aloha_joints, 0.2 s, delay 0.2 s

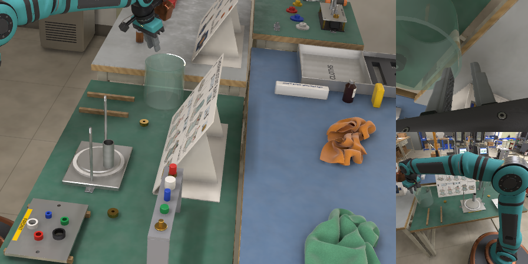R joints -36 13 88 -1 60 4, 715 462 945, 29 18 -94, -53 85 0, 24. Camera 334 -1427 1841, 24 80 -54, 97 -24 7
[-0.621, 0.218, 1.529, -0.025, 1.040, 0.071, 0.22]

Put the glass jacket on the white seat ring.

[-0.619, 0.220, 1.565, -0.019, 0.995, 0.059, 0.22]
